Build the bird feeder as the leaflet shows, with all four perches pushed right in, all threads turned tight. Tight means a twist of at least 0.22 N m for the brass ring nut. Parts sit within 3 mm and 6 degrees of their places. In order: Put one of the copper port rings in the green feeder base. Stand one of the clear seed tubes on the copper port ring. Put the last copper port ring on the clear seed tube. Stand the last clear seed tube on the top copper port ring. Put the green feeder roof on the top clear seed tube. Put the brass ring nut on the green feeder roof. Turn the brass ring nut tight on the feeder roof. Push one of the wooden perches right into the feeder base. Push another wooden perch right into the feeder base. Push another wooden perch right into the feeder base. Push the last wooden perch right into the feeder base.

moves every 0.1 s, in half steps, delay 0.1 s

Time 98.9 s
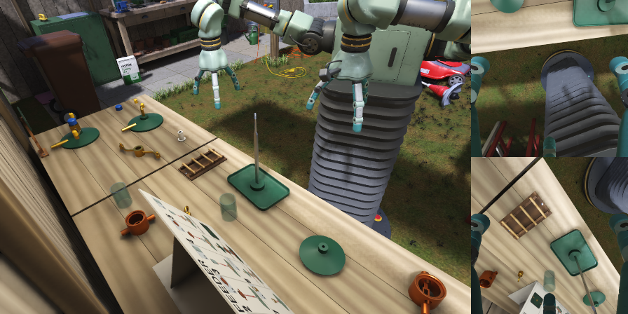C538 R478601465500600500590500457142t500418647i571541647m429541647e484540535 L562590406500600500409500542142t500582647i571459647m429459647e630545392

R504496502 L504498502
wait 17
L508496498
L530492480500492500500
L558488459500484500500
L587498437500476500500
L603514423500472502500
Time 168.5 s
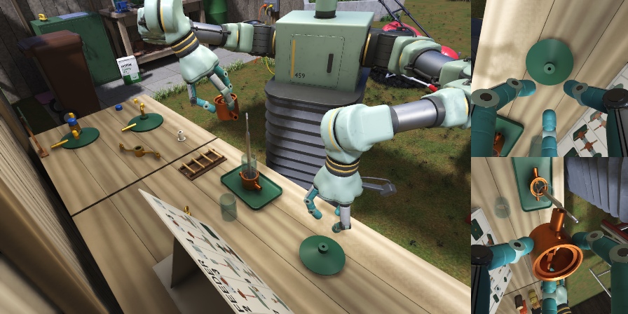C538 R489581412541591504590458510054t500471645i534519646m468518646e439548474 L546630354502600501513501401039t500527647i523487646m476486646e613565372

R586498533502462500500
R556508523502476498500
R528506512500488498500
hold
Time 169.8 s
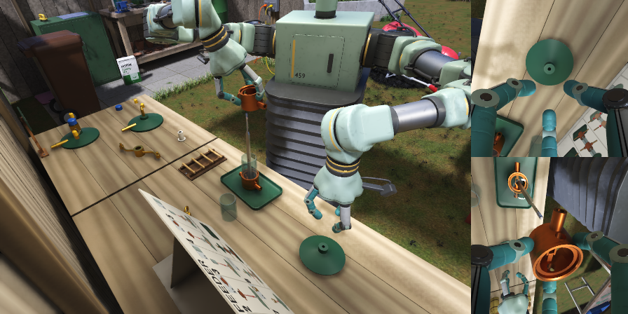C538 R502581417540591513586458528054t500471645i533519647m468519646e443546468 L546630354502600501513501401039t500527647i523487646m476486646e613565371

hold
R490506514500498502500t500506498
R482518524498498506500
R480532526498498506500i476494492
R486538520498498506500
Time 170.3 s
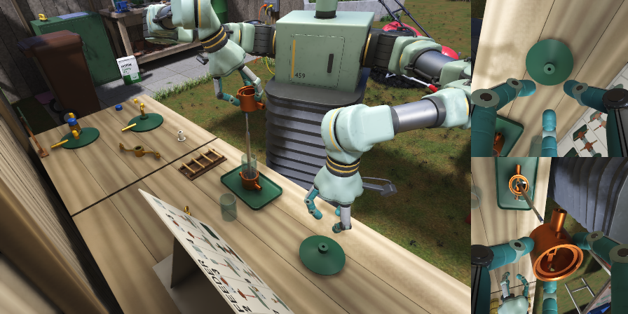C538 R501582418539591513586459529054t500471645i534519647m468519646e442546469 L546630353502600501513501401039t500527647i523487646m476486646e613565371

R492536512
R498528506
R500522502i475494492
R502518502
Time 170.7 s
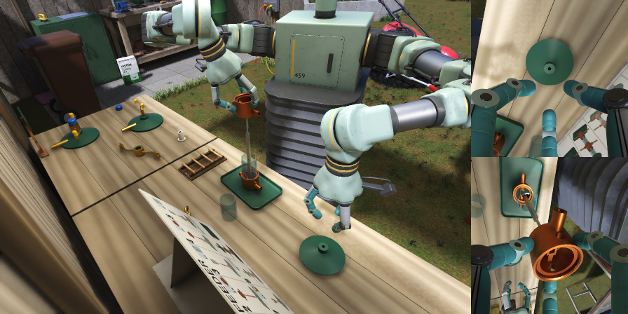C538 R499589421537592512587461530054t500471645i534519646m468519646e440549471 L546629354502600501513501401039t500527647i523487646m476486646e613565371

R502512504
hold
Ri475495492
Rt500505498
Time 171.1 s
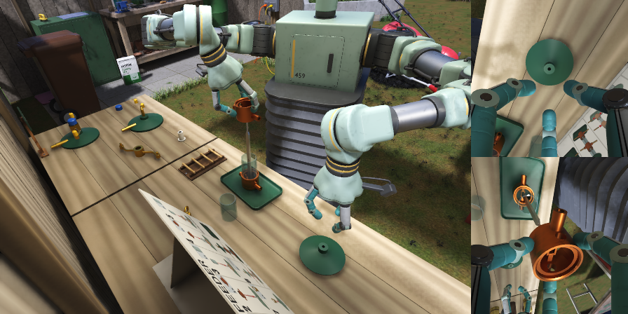C538 R499592421536592513587461530054t500471645i534520646m468519646e439551471 L546630354502600501513501401039t500527647i523487646m476486646e613565371

hold
hold
R502532502
R502566502
R502598502
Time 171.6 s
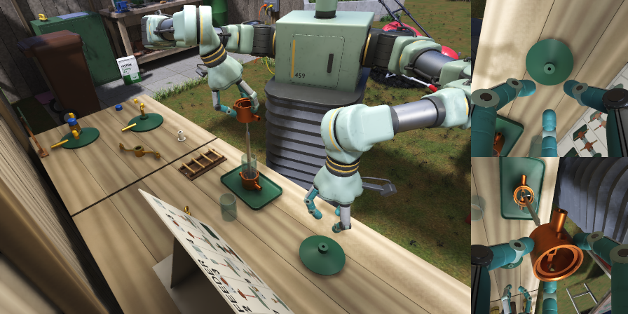C538 R499593421536592512587462530054t500471645i533520646m468519646e439552471 L546629354502600501513501401039t500527647i523487646m476486646e613565372

R502608502498500500500
R502612502
R502610502
R502600502
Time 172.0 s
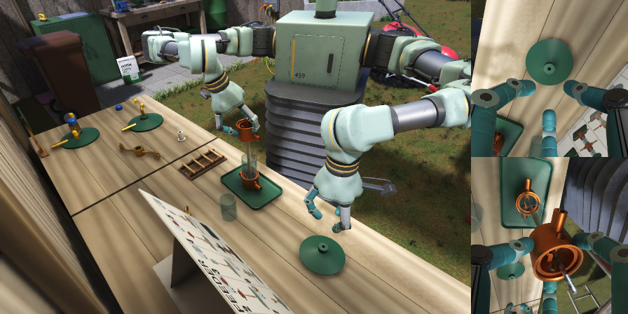C538 R499610421536592512587462530054t500471645i533520646m468519646e437562471 L546630353502600501513501401039t500527647i523487646m476486646e613565372

R502586502
R502564502
R502542502t500504499
R502522502
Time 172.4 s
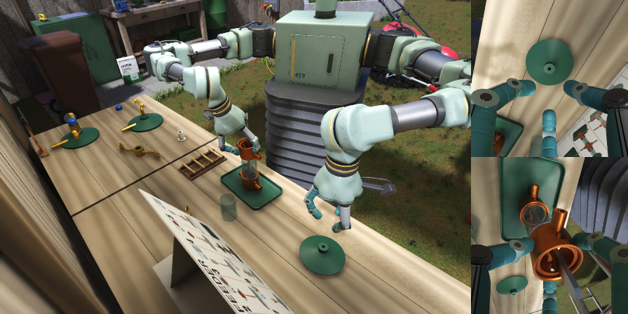C538 R499626420536592512587462530054t500472645i533520646m468519646e437572471 L546630354502600501513501401039t500527647i523487646m476486646e613565371

hold
Rm523495493
hold
R502500502
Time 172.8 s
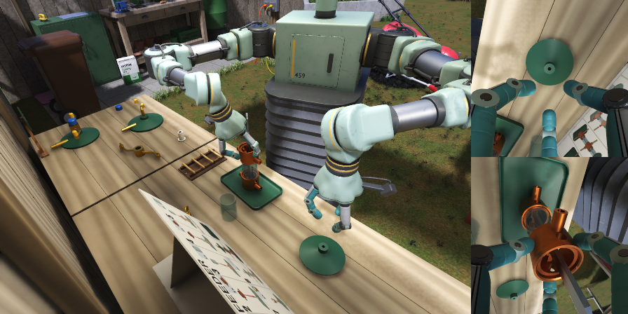C538 R499629420536592512587462530054t500472645i533520646m468519646e436573471 L546629354502600501513500401039t500527647i523487646m476486646e613565371

hold
Rt500502499i487496497m512497497
Rt500499500i500499500m501500500
Rt500498500i501501500m499501500
Rt500497500i502501500m498501500
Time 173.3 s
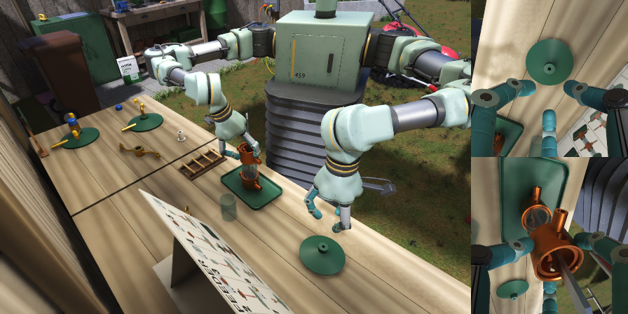C538 R499629420536592512587462530056t500471645i535521647m467520646e437573471 L546630354502600501513501401039t500527647i523487646m476486646e613565371

Rt500496500i502502500m497502500
Rt500489501i506504500m494504500
Rt500487501i507504500m494503500
Rt500490501i504501500m497501500
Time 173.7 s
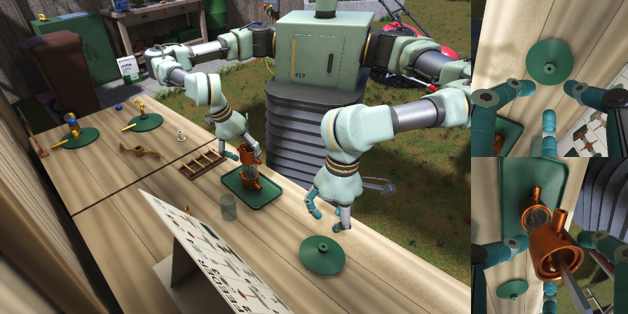C538 R499629420536592512587462530069t500463645i539524647m462523646e437574471 L546630354502600501513501401039t500527647i523487646m476486646e613565371

Rt500495501i499499500
Rt500498501i498498500
hold
Rt500499500
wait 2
R480476496
R456456488500500502500t500503500i497498500m503498500
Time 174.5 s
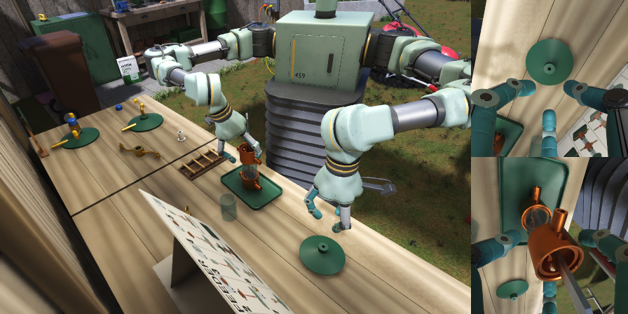C538 R499629420536592512587462530076t500454647i540523647m460523646e437574471 L546630354502600501513501401039t500527647i523487646m476486646e613565372

R426448477500500504500t500505499i494497499m505497499
R412460465498496508500t500502500i498499500m502499500
R423484445494490514500t500505499i493496499m506496499
R445508425490482524500t500499500i501500500m499500500
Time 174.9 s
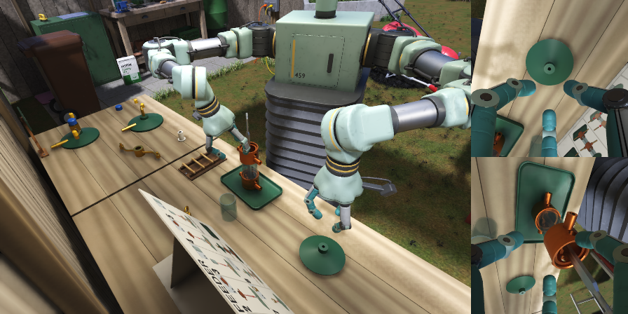C538 R489623417535593512588463531068t500458646i536521646m464521646e436568473 L546629354502600501513501401039t500527647i523487646m476486646e613565371

R475532412488478530500
R499548408486476532500t500498501m497502501
R513562414484476532500m499501501
R521572426484476532500
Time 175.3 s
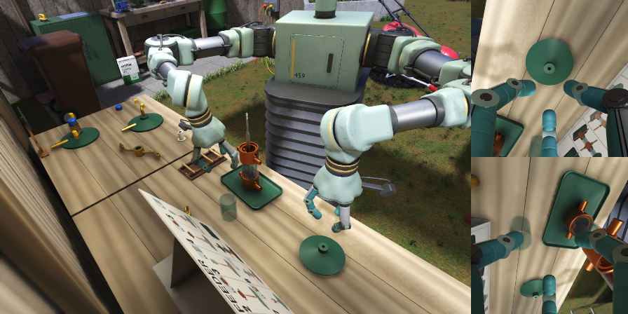C538 R481627403520598509588478542069t500457646i536521646m463521646e442565463 L546630354502600501513501401039t500527647i523487646m476486646e613565372

R519572446484478528500
R514566466486482522500
R508544484490488514500
hold
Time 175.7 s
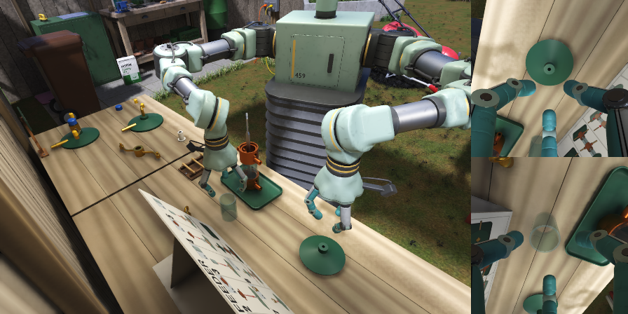C538 R484639392503600502583496555069t500457647i537521646m463521647e449569453 L546630353502600501513501401039t500527647i523487646m476486646e613565372

hold
hold
hold
hold
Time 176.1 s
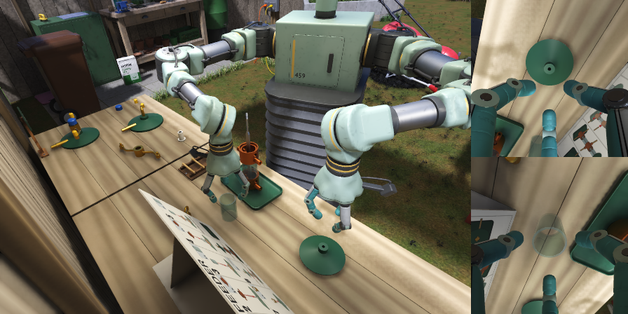C538 R484642391500600500582500557069t500457647i537521646m463521647e450570452 L546629354502600501513501401039t500527647i523487646m476486646e613565371

hold
hold
R498498504
hold
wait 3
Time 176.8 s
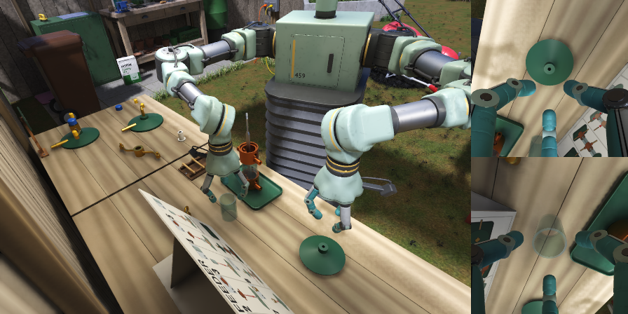C538 R484642391500600500582500557069t500457647i537521646m463521647e450570452 L546630354502600501513501401039t500527647i523487646m476486646e613565372

R502524502
R502550502
R502562502
R500554502
R500532502
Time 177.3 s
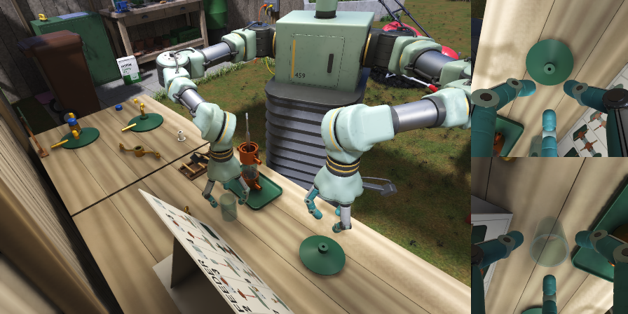C538 R484649391500600500582500557069t500457647i537521646m463521647e450574451 L546630354502600501513501401039t500527647i523487646m476486646e613565372

hold
hold
Rt500505500i497498500m504498500
R502498504i496498500
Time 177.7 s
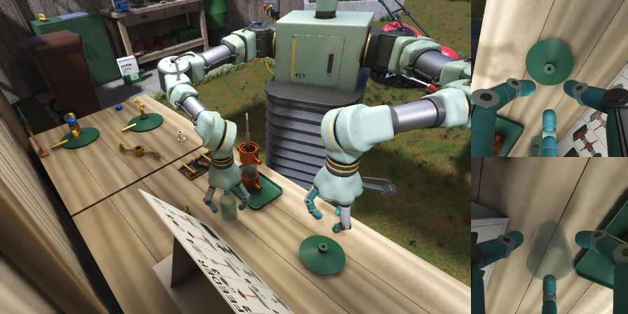C538 R484653391500600500582500557069t500457647i537521646m463521647e450577451 L546630354502600501513501401039t500527647i523487646m476486646e613565371

Rt500506500i496498500m505497500
Rt500506500i496498500m505497500
R500498502t500506500i496498500m505497500
Rt500506500i496498500m505497500
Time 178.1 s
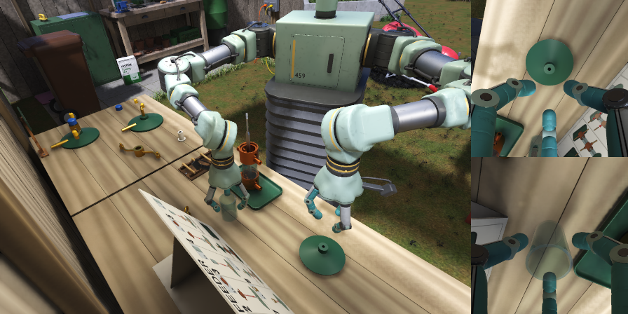C538 R484653391500600500582500557058t500464647i533519646m468518647e450577451 L546630353502600501513501401039t500527647i523487646m476486646e613565372

Rt500506500i496498500m505497500
Rt500506500i496498500m505497500
Rt500501500i496498501m501500500
Rt500504498i496498499m505497498
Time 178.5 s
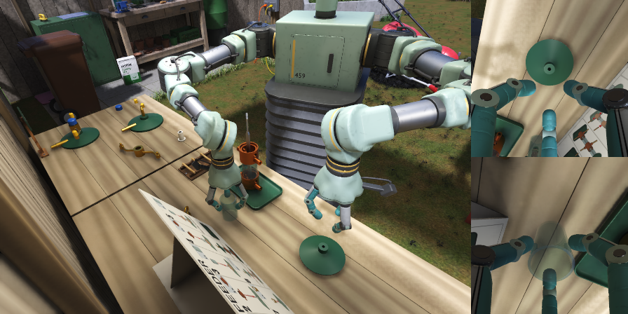C538 R484653391500600500582500557047t500471647i529517647m473516647e450577451 L546630354502600501513501401039t500527647i523487646m476486646e613565372

Rt500509496i490494496m511493495
Rt500514495i485491494m517489493
Rt500514495i484490493m517489493
hold
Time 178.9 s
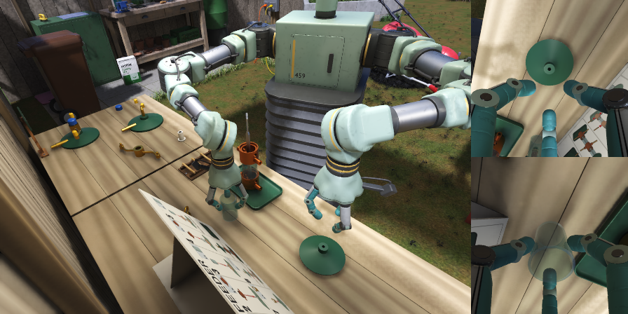C538 R484653391500600500582500557044t500472646i528516646m474516646e450577451 L546630353502600501513501401039t500527647i523487646m476486646e613565372

Ri484491494
hold
hold
R500458502
R500420504
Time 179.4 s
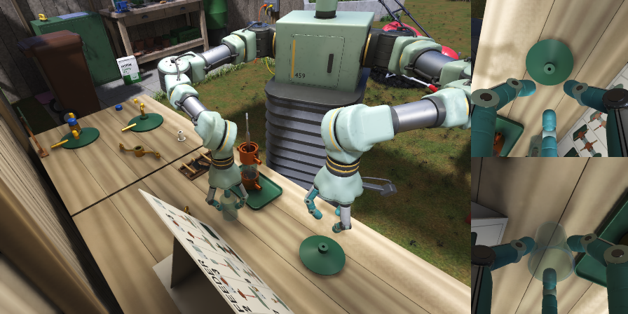C538 R484653391500600500582500557044t500472646i527516646m474515646e450577451 L546630354502600501513501401039t500527647i523487646m476486646e613565372

R502380504
R504366508
R508360510
R510358514
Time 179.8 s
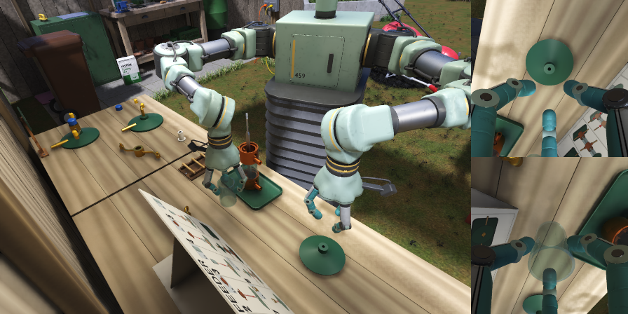C538 R484635392500600500582500557044t500472646i527516646m474515646e449567452 L546630354502600501513501401039t500527647i523487646m476486646e613565371

R512360520
R512360524
R516362530
R520362536
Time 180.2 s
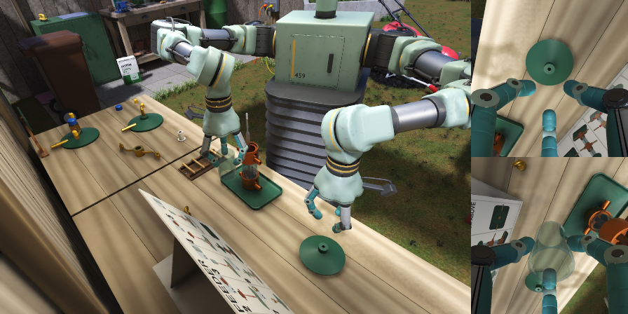C538 R486611394500600500582500557044t500472646i527516646m474515646e450552455 L546630353502600501513501401039t500527647i523487646m476486646e613565372

R524366542
R528368548
R533374556
R537380564
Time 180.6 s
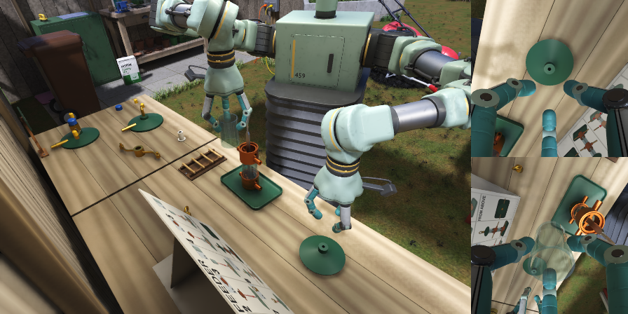C538 R490589401500600500582500557044t500472646i527516646m474515646e452538460 L546630354502600501513501401039t500527647i523487646m476486646e613565371

R545394578
R551414589
R549470587
R543528574
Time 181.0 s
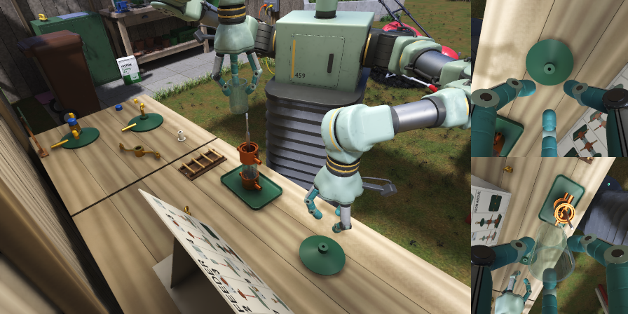C538 R497572414500600499582501557044t500472646i527516646m474515646e454527467 L546630354502600501513501401039t500527647i523487646m476486646e613565371

R528584548e472548496
R514616524
R504632510
R502634504
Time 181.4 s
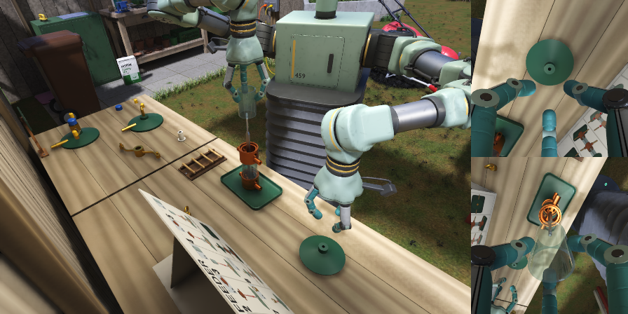C538 R502586421500600500582501557044t500472646i527516646m474515646e450532468 L546630354502600501513501401039t500527647i523487646m476486646e613565372

R502620504
R502598504i484492494
R502560504
R502528504
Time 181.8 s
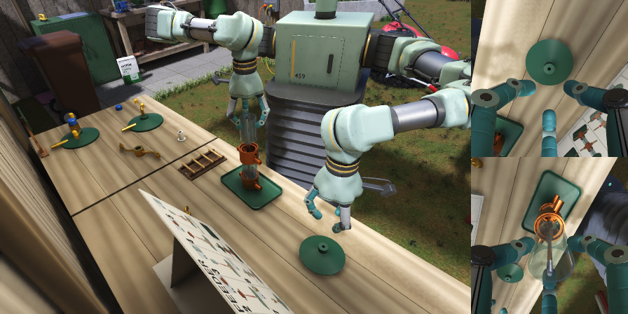C538 R502606422500600500582500557044t500472646i527516646m474515646e446545464 L546630353502600501513501401039t500527647i523487646m476486646e613565372

hold
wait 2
R500498502
R500502502
R498506500
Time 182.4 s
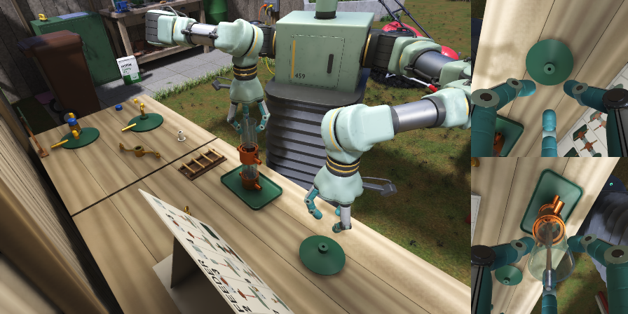C538 R502608422500600500582500557044t500472646i527516646m474515646e446547464 L546630354502600501513501401039t500527647i523487646m476486646e613565372

R498510500500500498500
R496512500
R498512500
R498512502
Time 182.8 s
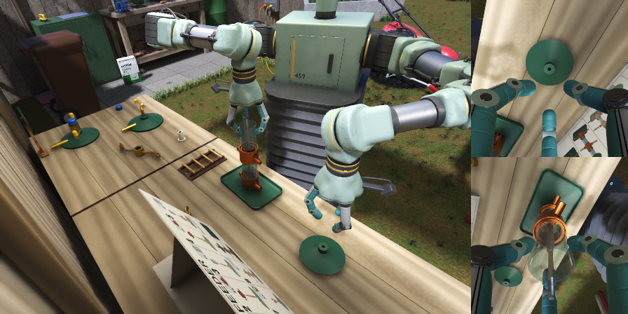C538 R501610421501600500582499557044t500472646i527516646m474515646e445548464 L546630354502600501513501401039t500527647i523487646m476486646e613565372

R500512502
R502512502
R502512502
hold
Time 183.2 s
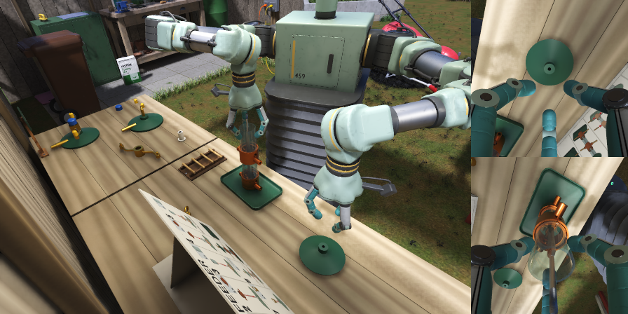C538 R501612421501600500582499557044t500472646i527516646m474515646e445550464 L546630354502600501513501401039t500527647i523487646m476486646e613565372

hold
R500498502
hold
hold
hold
